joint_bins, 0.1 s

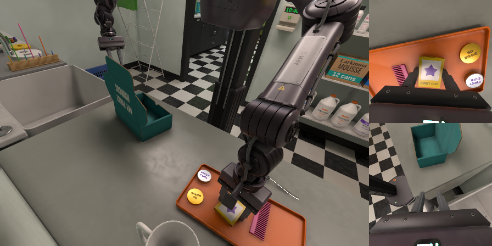R joints 90 70 -117 92 -43 28 36, 477 -292 150, 9 57 -82, 99 -15 0, 30. L joints 69 44 -105 40 -58 11 92, 534 472 18, 0 0 -100, 0 -100 0, 59. Torso joints 932. Base. Camera 817 527 475, -57 -54 -62, -74 67 9

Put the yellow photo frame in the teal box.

128 128 128 128 128 128 128 70 130 131 129 134 126 126 129 113 128 128 128 128
